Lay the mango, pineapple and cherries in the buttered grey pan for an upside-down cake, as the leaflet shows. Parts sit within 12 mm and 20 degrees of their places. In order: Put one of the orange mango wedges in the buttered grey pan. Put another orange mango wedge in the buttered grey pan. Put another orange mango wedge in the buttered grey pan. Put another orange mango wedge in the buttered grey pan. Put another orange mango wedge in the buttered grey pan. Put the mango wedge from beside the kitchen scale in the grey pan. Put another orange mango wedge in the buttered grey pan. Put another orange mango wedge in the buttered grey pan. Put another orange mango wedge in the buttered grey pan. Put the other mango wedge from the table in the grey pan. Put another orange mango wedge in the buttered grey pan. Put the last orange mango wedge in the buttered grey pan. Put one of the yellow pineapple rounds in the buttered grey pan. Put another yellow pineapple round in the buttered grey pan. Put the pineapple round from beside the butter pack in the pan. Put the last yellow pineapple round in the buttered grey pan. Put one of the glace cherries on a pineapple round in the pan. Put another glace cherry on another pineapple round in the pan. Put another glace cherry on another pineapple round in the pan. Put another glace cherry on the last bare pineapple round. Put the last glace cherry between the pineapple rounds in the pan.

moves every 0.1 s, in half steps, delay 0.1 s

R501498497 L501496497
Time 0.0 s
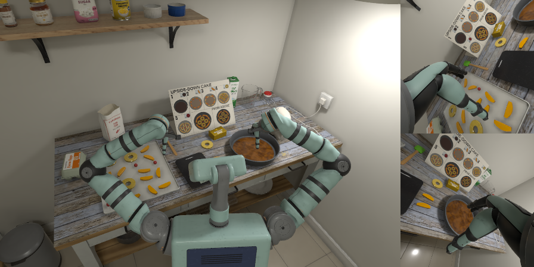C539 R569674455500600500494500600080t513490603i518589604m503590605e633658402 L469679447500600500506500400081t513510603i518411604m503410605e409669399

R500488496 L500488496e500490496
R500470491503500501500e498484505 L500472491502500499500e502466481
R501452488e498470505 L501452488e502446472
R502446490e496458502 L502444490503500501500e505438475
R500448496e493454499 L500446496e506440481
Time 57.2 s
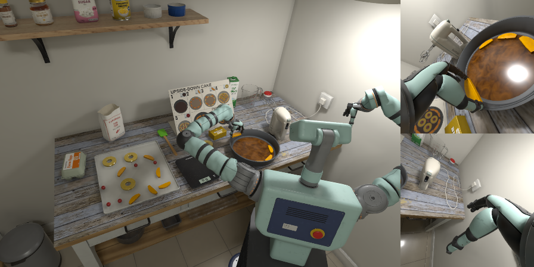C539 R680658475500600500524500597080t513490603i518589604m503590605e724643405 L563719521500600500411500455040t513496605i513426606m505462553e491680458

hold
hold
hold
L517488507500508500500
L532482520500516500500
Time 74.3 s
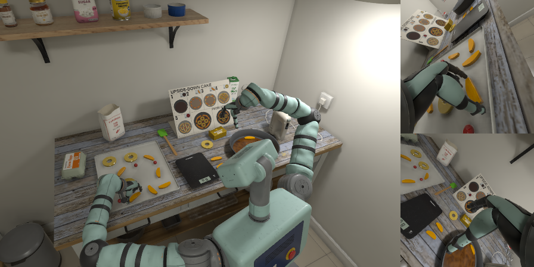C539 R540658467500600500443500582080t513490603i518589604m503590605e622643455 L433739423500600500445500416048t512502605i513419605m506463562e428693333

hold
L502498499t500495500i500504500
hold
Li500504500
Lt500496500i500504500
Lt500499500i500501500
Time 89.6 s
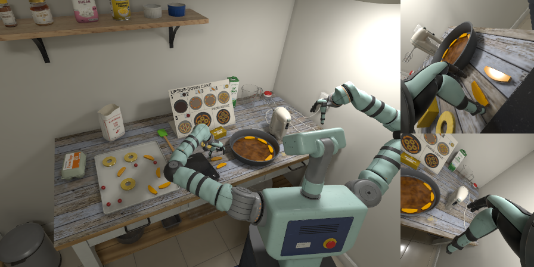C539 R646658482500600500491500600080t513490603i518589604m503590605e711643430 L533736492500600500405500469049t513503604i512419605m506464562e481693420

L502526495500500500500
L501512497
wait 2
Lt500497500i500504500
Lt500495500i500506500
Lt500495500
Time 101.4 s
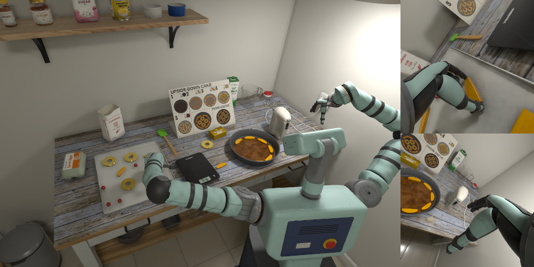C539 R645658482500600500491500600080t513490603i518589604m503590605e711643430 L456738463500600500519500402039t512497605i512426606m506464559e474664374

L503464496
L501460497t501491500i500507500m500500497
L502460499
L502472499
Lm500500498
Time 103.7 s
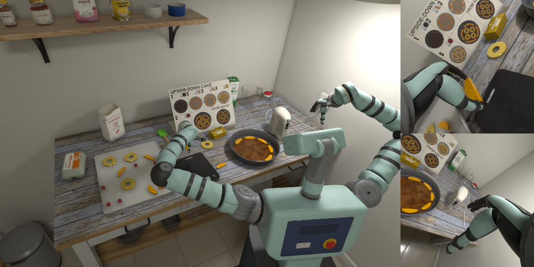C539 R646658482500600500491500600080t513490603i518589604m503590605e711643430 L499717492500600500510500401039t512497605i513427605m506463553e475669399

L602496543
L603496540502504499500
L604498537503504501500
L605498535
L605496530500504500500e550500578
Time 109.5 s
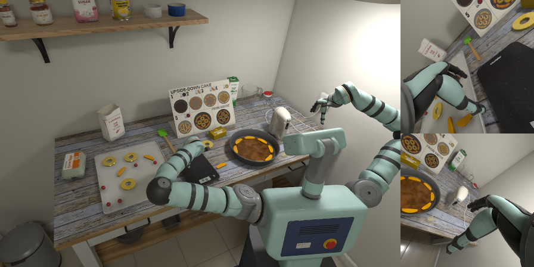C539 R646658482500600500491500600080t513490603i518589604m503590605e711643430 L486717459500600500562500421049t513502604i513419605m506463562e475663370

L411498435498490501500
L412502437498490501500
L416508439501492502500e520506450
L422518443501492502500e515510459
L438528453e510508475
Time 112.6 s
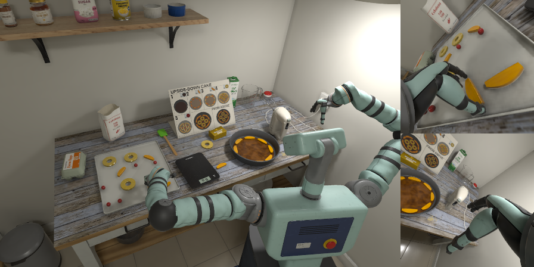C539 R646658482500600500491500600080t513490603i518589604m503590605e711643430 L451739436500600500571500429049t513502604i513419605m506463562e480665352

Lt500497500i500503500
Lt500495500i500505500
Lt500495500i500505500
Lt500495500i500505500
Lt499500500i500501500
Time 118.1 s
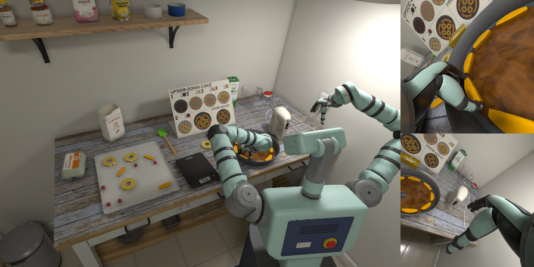C539 R646658482500600500491500600080t513490603i518589604m503590605e711642430 L572739494500600500574500432039t512496604i513426605m506462553e526666451

hold
hold
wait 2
L496498497
L496498496
hold
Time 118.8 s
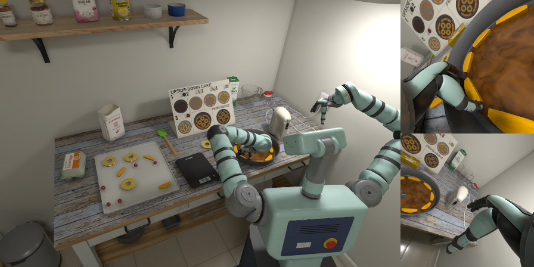C539 R646658482500600500491500600080t513490603i518589604m503590605e711642430 L572739493500600500574500432039t512496604i513426605m506462553e526666451

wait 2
Lt501496500i500504500
Lt501500500i500500501
Lt500501500i500499500
Lt500502500i500499500
Lt499502500i500498500
Lt499503500i500497500
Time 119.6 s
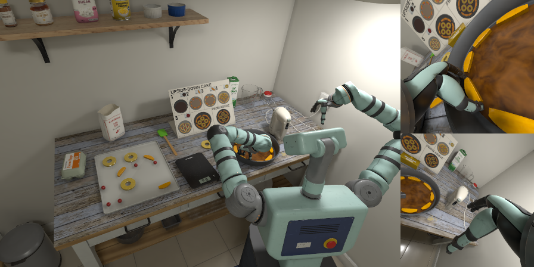C539 R646658482500600500491500600080t513490603i518589604m503590605e711642430 L572739493500600500574500432044t512499604i513422605m506462553e526666451

Lt500505500i500495500m500501503
Lt500503500m500502506
Li500498500m500502506
Lm500500506
L499486498
L499464498m499499503
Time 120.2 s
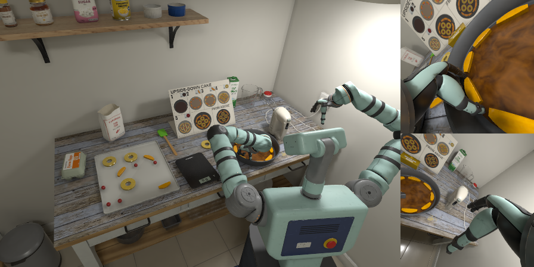C539 R646658482500600500491500600080t513490603i518589604m503590605e711642430 L572738493500600500574500432048t512502604i513419605m506463561e526665451

L491442496
L480422492
L459420485500498500500
L433432478
L411452473498498501500
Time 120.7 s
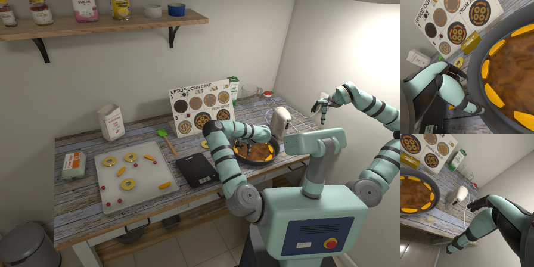C539 R646658482500600500491500600080t513490603i518589604m503590605e711642430 L565722491500600501574500433049t512502604i513419605m505463562e520656445

L398472471498496501500e413502447
L394486472
L392494476498496501500
L390496477498494501500
L391496479500494500500
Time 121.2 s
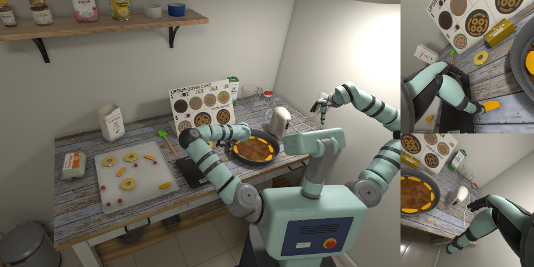C539 R646658482500600500491500600080t513490603i518589604m503590605e711643430 L534717484500600500576500435049t512502604i513419605m505463562e493656425

L393498482501494502500
L393498487499492503500
L392498489499492503500
L394498493500492500500
L393496496500492500500
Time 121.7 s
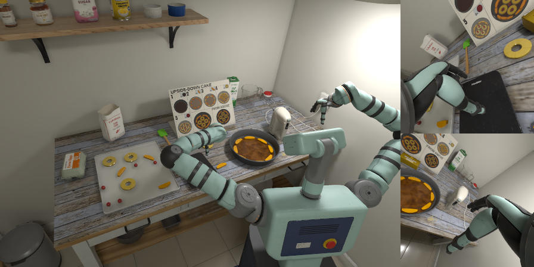C539 R646658482500600500491500600080t513490603i518589604m503590605e711643430 L507717482500600500580500440048t512502604i513419605m505463562e481660410

L394496497501492502500
L393496500501492502500
L393498505501492502500
L394498508501490502500
L395496510501490502500
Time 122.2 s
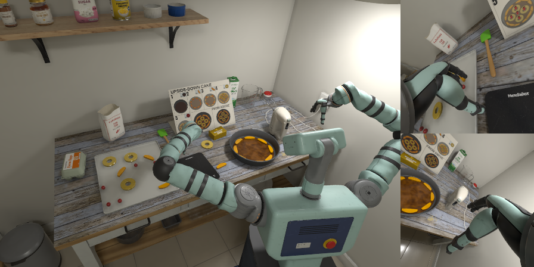C539 R646658482500600500491500600080t513490603i518589604m503590605e711643430 L473717483500600499585500447049t512502604i513419605m505463562e476664397

L396498512501490502500
L395502514501490502500e505502522
L400508519503490501500
L407516520503490501500
L428526516501492502500
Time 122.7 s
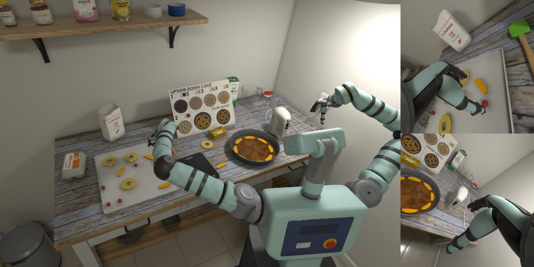C539 R646658482500600500492500600080t513490603i518589604m503590605e711643430 L445720487501600499590499456049t512502604i513419605m505463562e476667403

L455534513502494504500
L479528508
L495512503
hold
hold
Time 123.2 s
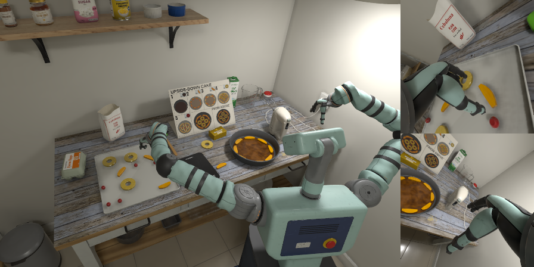C539 R645658482500600500491500600080t513490603i518589604m503590605e711642430 L437726490500600500591500458049t512502604i513419605m505463562e477670407

hold
hold
hold
L506496499
hold
L504494498
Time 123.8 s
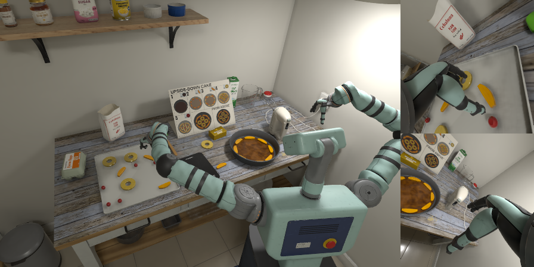C539 R646658482500600500491500600080t513490603i518589604m503590605e711642430 L438726490500600500591500458049t512502604i513419605m505463562e477670407

L504494498
hold
L502498499
L502512499500498500500
L502530499
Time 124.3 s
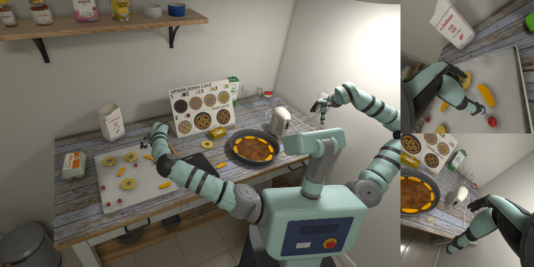C539 R646658482500600500491500600080t513490603i518589604m503590605e711642430 L438726490500600500591500458049t512502604i513419605m505463562e477670407

L502542499
L502546499
L503540496
L503528496
L503512496
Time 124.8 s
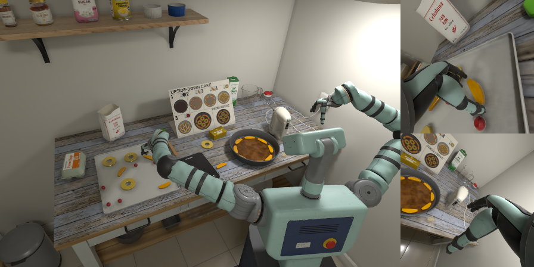C539 R645658482500600500491500600080t513490603i518589604m503590605e711643430 L438739490500600500591500459049t512502604i513419605m505463562e477674410

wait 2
L502496499t500498500i500501500
Lt500495500i500505500
Lt500495500
Lt500495500i500504500
Lt500495500i500504500
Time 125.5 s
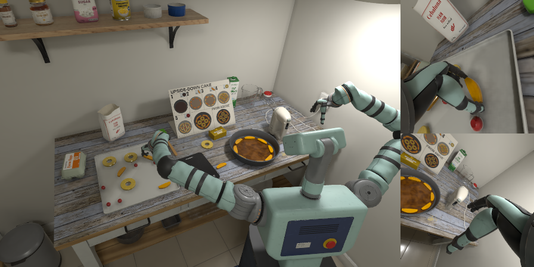C539 R646658482500600500491500600080t513490603i518589604m503590605e711642430 L438739490500600500591500459042t512498604i513423605m505463562e477674410

Lt500497500
Lt500493501i500508501m501500498
Lt501492501m501500497
Lt501491500i501509500
L504490498m500500497
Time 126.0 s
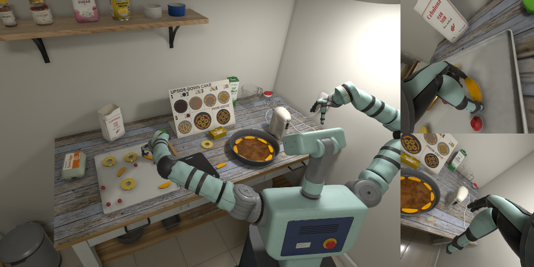C539 R646658482500600500491500600080t513490603i518589604m503590605e711642430 L438739490500600500591500459040t513496605i513425606m506463560e477674410

L504482498t500492500m500500497
L501472497
L501464497i500507500m500500497
L501458497
L503456496
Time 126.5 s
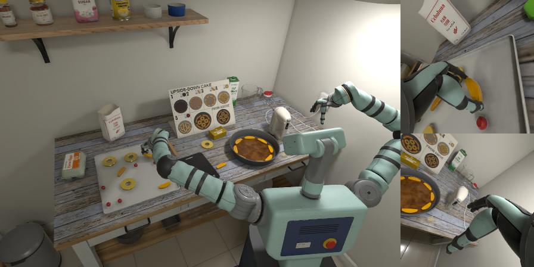C539 R646658482500600500491500600080t513490603i518589604m503590605e711642430 L438733490500600500591500459039t512496605i513426605m506463556e477672408

L504470498m500500498
L502486499
hold
hold
hold
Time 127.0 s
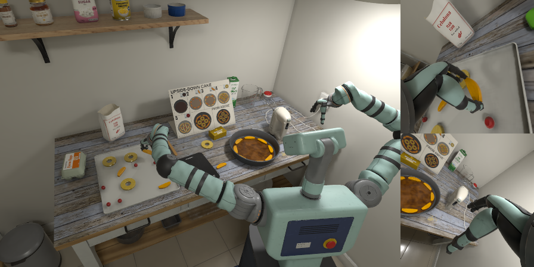C539 R646658482500600500491500600080t513490603i518589604m503590605e711643430 L438729490500600500591500459039t512496605i513426605m506463554e477671408

hold
L503496496
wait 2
L509474500
L521454505500504500500
L545448518500512500500e508480507
L569452530500518500500
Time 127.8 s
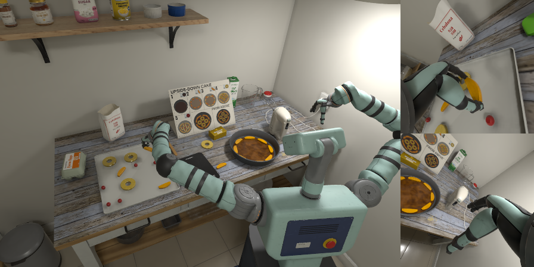C539 R645658482500600500492500600080t513490603i518589604m503590605e711642430 L443722492500600500589500455039t512496605i513426605m506463554e478668408

L588464537500520500500
L598476538500524500500
L602486538499526498500
L603492536499526498500
L604496533502526499500
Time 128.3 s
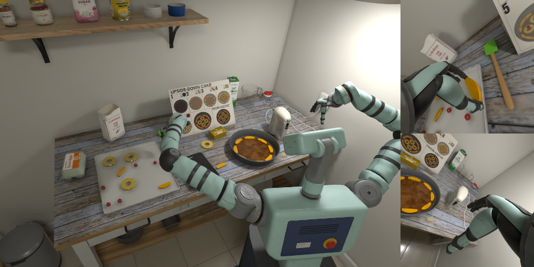C539 R646658482500600500492500600080t513490603i518589604m503590605e711642430 L469717503500600499577500436039t512496605i513426605m506463554e480666413

L605496530502526499500e519494533
L606496528499526498500e522492534
L606496525499526498500e522496536
L606496523500526500500e525494537
L606498519500526500500
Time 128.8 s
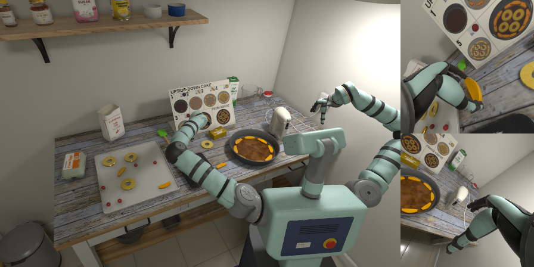C539 R646658482500600500492500600080t513490603i518589604m503590605e711643430 L498717511499600500559500419039t512496605i513426605m506463554e486664421

L606496516502526499500
L607498513501526497500
L608496511499526498500
L607496509500526500500
L607496504500528500500
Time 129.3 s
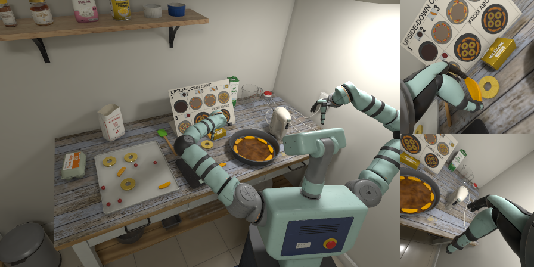C539 R646658482500600500492500600080t513490603i518589604m503590605e711643430 L528717515499600500537500407039t512496605i513426605m506463554e494664431

L608496502500528500500
L609496499501526497500e544498538
L607496495501526497500e545498536
L606498492500526500500e547500535
L607498491500526500500
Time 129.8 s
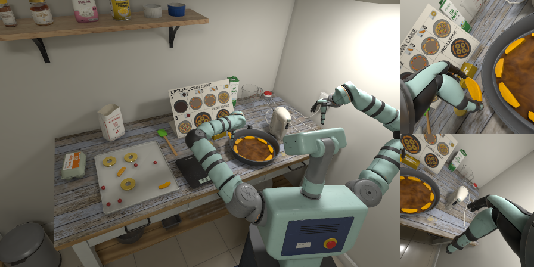C539 R646658482500600500492500600080t513490603i518589604m503590605e711643430 L558717514499600500512500401039t512496605i513426605m506463554e506663441

L608496488501526497500
L606496485501526497500
L605498481500526500500
L606498478500526500500
L605504477502526499500
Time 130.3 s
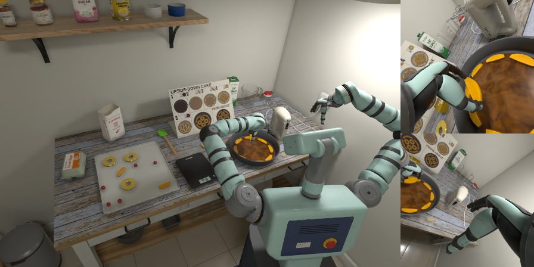C539 R646658482500600500492500600080t513490603i518589604m503590605e711643430 L588717510499600500487499401039t512496605i513426605m506463554e521664449

L602512476501524497500
L595530475499524498500
L582546477500522500500
L555560481502514499500e541536515
L528566488501506497500
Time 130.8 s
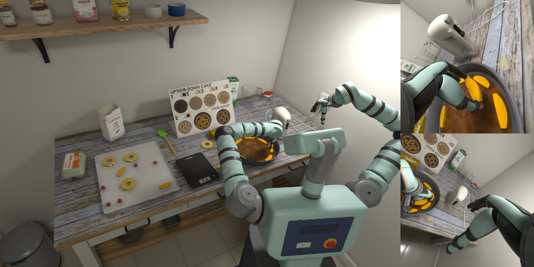C539 R646658482500600500492500600080t513490603i518589604m503590605e711643430 L612728504499600500467499405039t512496605i513426605m506463554e536670454

L510552493t502492500m500499499
L500536496
L498518496
hold
hold
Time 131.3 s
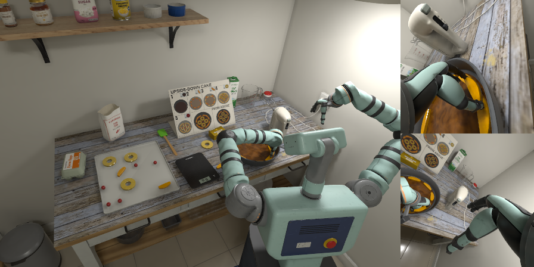C539 R646658482500600500491500600080t513490603i518589604m503590605e711642430 L614737504500600500466500406039t514496605i513425605m506462553e538676455

hold
Lt499492500
hold
L496498500
L493498499
hold
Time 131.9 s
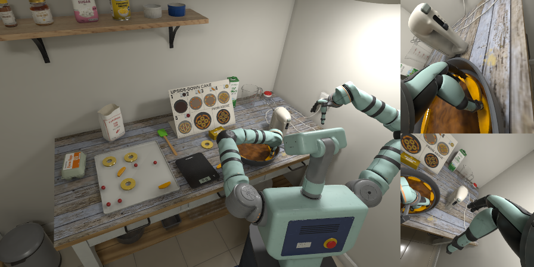C539 R646658482500600500491500600080t513490603i518589604m503590605e711642430 L613737504500600500467500406039t513495605i513425605m506462553e537676455

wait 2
Lt500496500i500505500
Lt500499500i500501500
Lt500501500i500499500
Lt500501500i500498500
Lt500502500i500498500
Lt500503500i500498500
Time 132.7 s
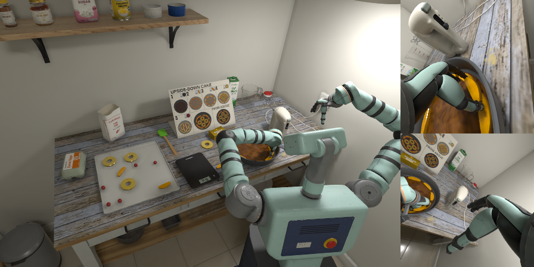C539 R646658482500600500491500600080t513490603i518589604m503590605e711642430 L613737504500600500467500406042t513497605i513423605m506462553e537676455

Lt500505500i500496500m500501503
Lm500501506
Lm500502506
Lm500501506
L499490498m500500504
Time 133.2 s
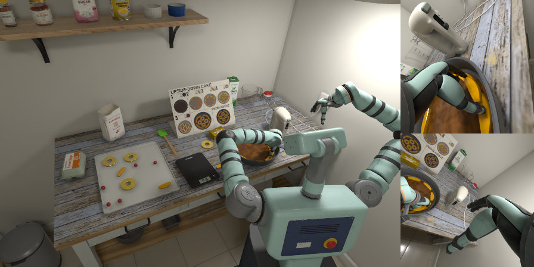C539 R646658482500600500491500600080t513490603i518589604m503590605e711642430 L613737504500600500467500406049t513502605i513419605m506464559e537676455

L498472496
L492452497500502500500m500500502
L479434499500506500500
L460430500500508500500
L432438498500514500500
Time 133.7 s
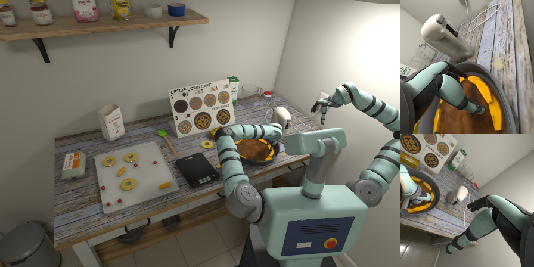C539 R646658482500600500491500600080t513490603i518589604m503590605e711642430 L609724504500600500463500407049t513502605i513419605m506464562e531669453

L413452497500520500500
L402470493500522500500
L400482488500522500500
L398492480498522501500
L400496474498524501500e419508449
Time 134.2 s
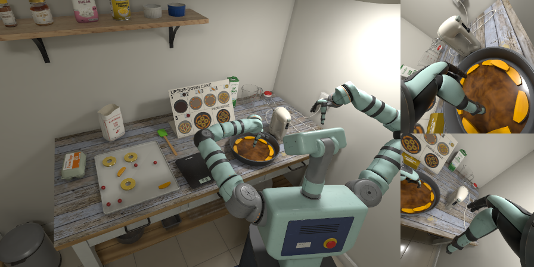C539 R646658482500600500491500600080t513490603i518589604m503590605e711642430 L586717502500600501447501415049t513502605i513419605m506464562e512669446

L402498469498524501500
L402498462498524501500
L406500455498524501500
L410502451498524501500
L412506446498524501500
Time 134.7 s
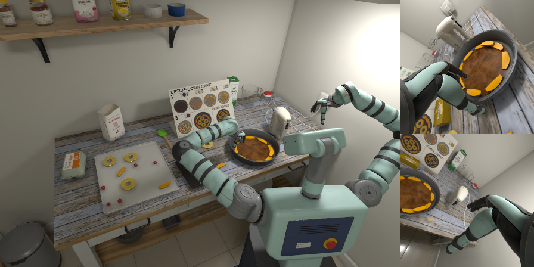C539 R646658482500600500491500600080t513490603i518589604m503590605e711643430 L557717491500600501427500431049t513502605i513419605m506464562e486672425

L420512444498522501500
L429522444497520499500
L443532453497516499500
L463538467498510501500
L482534482498506501500
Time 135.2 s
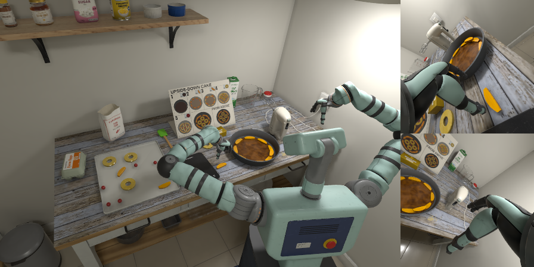C539 R646658482500600500491500600080t513490603i518589604m503590605e711643430 L540724479500600501417501444049t513502605i513419605m506464562e477674408

hold
L501502497
hold
hold
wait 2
L504498498
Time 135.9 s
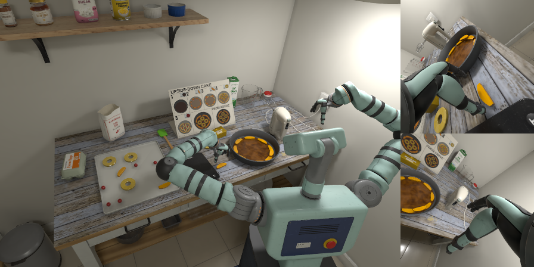C539 R646658482500600500491500600080t513490603i518589604m503590605e711642430 L539727478500600500417500445049t513502605i513419605m506464562e476675408

hold
hold
hold
L501516497
L502536499
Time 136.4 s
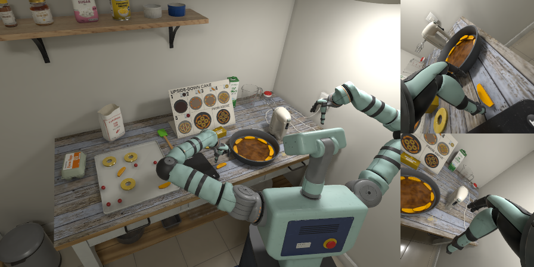C539 R646658482500600500491500600080t513490603i518589604m503590605e711642430 L539728478500600500417500445049t513502605i513419605m506464562e476675408

L502546499
L502546499
L501538497
L501526497
L501510497
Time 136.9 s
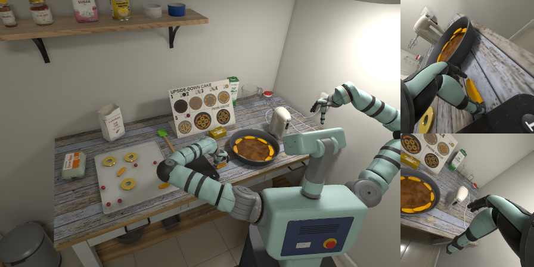C539 R646658482500600500491500600080t513490603i518589604m503590605e711642430 L540740478500600499417500445049t513502605i513419605m506464562e476680410

hold
L501498497
Lt500498500i500504500
Lt500495500i500506500
Li500506500
Lt500496500i500506500
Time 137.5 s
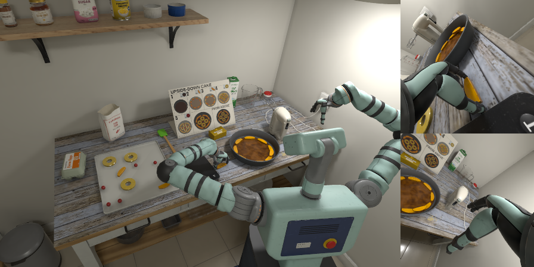C539 R646658482500600500492500600080t513490603i518589604m503590605e711642430 L539740478500600500417500445043t513499605i513424605m506464562e476680410

Lt499500500i500502500
Lt500496501i500506501m500500499
Lt500491501i500509501m500500497
hold
Lt501491500m500500497
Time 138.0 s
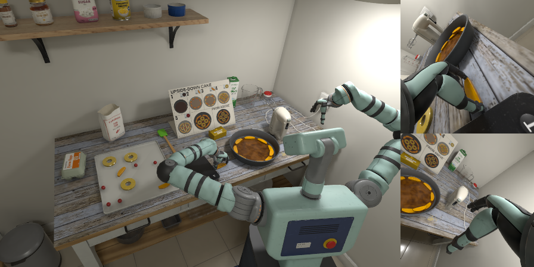C539 R646658482500600500491500600080t513490603i518589604m503590605e711642430 L539740478500600500417500445040t512498605i512426606m506464560e476680410

L502490499m500500497
L502480499e501490502
L501470497t500493500m500500497e503482501
L501464497
L501458497
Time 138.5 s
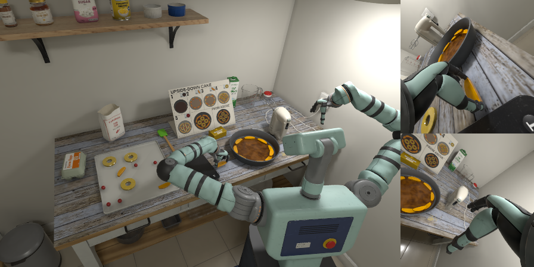C539 R646658482500600500491500600080t513490603i518589604m503590605e711642430 L539735478500600500417500445039t513497605i512426606m506464556e476677409

L501460497i501507500m500500498
L499474498500502500500
hold
L502496499m500499498
hold
